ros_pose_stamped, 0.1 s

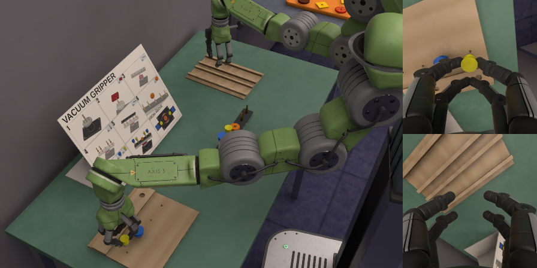R 526 -409 130, 0 0 -100, -61 79 0, 43, tips 18 -30 146, 18 29 146, -18 30 146, -18 -29 146. L 607 364 75, 0 0 -100, 54 84 0, 15, tips 19 14 146, 18 -17 146, -18 -4 146, -18 5 146. Base. Camera 227 949 1130, 18 -68 -71, -97 -26 0
right_pose: {position: {x: 0.5263, y: -0.4088, z: 0.1299}, orientation: {x: -0.324, y: 0.946, z: -0.001, w: 0.000}}
right_gripper: {position: 0.0430}
right_thumb: {thumb_x: 0.0184, thumb_y: -0.0296, thumb_z: 0.1463}
right_index: {index_x: 0.0184, index_y: 0.0294, index_z: 0.1460}
right_middle: {middle_x: -0.0184, middle_y: 0.0297, middle_z: 0.1463}
right_ring: {ring_x: -0.0184, ring_y: -0.0294, ring_z: 0.1462}
left_pose: {position: {x: 0.6065, y: 0.3636, z: 0.0752}, orientation: {x: 0.281, y: 0.960, z: -0.001, w: 0.001}}
left_gripper: {position: 0.0151}
left_thumb: {thumb_x: 0.0188, thumb_y: 0.0144, thumb_z: 0.1458}
left_index: {index_x: 0.0184, index_y: -0.0167, index_z: 0.1457}
left_middle: {middle_x: -0.0184, middle_y: -0.0041, middle_z: 0.1460}
left_ring: {ring_x: -0.0184, ring_y: 0.0055, ring_z: 0.1459}
base: {forward: 0.0000, left: 0.0000, turn_left: 0.000}

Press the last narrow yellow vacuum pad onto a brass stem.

right_pose: {position: {x: 0.5267, y: -0.4085, z: 0.1298}, orientation: {x: -0.324, y: 0.946, z: -0.001, w: 0.000}}
right_gripper: {position: 0.0427}
right_thumb: {thumb_x: 0.0184, thumb_y: -0.0297, thumb_z: 0.1463}
right_index: {index_x: 0.0184, index_y: 0.0295, index_z: 0.1460}
right_middle: {middle_x: -0.0184, middle_y: 0.0294, middle_z: 0.1462}
right_ring: {ring_x: -0.0184, ring_y: -0.0289, ring_z: 0.1461}
left_pose: {position: {x: 0.6070, y: 0.3636, z: 0.0754}, orientation: {x: 0.281, y: 0.960, z: -0.001, w: 0.001}}
left_gripper: {position: 0.0001}
left_thumb: {thumb_x: 0.0187, thumb_y: -0.0137, thumb_z: 0.1302}
left_index: {index_x: 0.0184, index_y: 0.0223, index_z: 0.1220}
left_middle: {middle_x: -0.0184, middle_y: 0.0339, middle_z: 0.1163}
left_ring: {ring_x: -0.0184, ring_y: -0.0329, ring_z: 0.1171}
base: {forward: 0.0000, left: -0.0001, turn_left: 0.000}
